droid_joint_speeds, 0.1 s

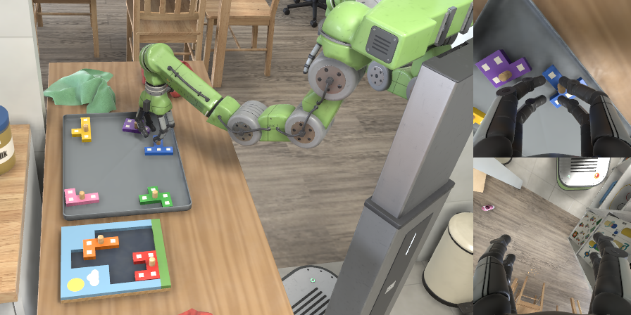R joints 14 -29 93 53 105 164 1, 444 -289 116, 0 0 -100, 0 100 0, 126, tips 18 -74 147, 18 74 147, -18 74 147, -18 -74 147. L joints 21 12 42 60 117 151 113, 535 370 47, 0 0 -100, -96 -28 0, 20, tips 18 18 146, 18 -18 146, -18 -17 146, -18 18 147. Torso joints 757. Base. Camera -515 1166 1051, 52 -58 -63, -67 -73 12

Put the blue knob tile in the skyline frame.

[0.00, 0.00, -0.01, 0.00, 0.00, 0.00, 0.00, 0.00, 0.000, 0.000, 0.000, 0.000, 0.000, 0.000, 0.000, 0.000, 0.000, 0.000, 0.000, 0.000, 0.00, 0.02, -0.12, 0.04, 0.12, -0.14, 0.11, 0.90, 0.000, -0.010, 0.000, 0.000, 0.000, 0.000, 0.000, 0.013, 0.000, 0.000, -0.014, 0.000, 0.001, 0.000, 0.000, 0.00]
